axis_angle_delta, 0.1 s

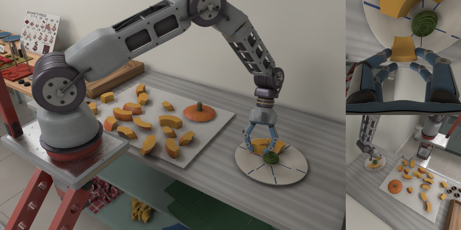R 643 -411 92, -36 -12 -92, 29 -96 1, 49, tips 18 -32 147, 18 33 147, -18 23 145, -18 -22 145. Base. Camera -193 -627 751, 69 49 -54, 57 -82 -2

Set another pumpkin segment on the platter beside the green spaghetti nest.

position: -1.2 -2.5 -0.4; rotation: -0.10 0.54 -0.83 9.6; gripper: 3.4; thumb: 0.0 0.7 -0.2; index: 0.0 -1.1 -0.2; middle: 0.0 -0.1 0.0; ring: 0.0 0.1 0.0
